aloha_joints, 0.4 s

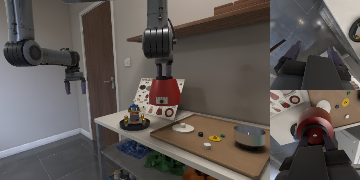R joints -15 -3 10 122 -3 -107 43, 331 -296 306, 0 0 -100, -78 -62 0, 55. L joints -8 3 -7 104 16 -96 -17, 381 234 231, 0 0 -100, -15 -99 0, 94. Torso joints 753. Base. Camera -559 -178 365, 99 5 -14, 5 -100 -5
[-0.145, 0.044, -0.118, 1.814, 0.273, -1.672, -0.302, 1.00, -0.264, -0.061, 0.179, 2.134, -0.046, -1.860, 0.755, 0.58, 0.753, 0.000, 0.000, 0.000]

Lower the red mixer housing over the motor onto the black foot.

[-0.145, 0.043, -0.118, 1.814, 0.273, -1.671, -0.303, 1.00, -0.189, -0.021, -0.083, 2.129, -0.109, -1.942, 0.875, 0.68, 0.753, 0.000, 0.000, 0.000]
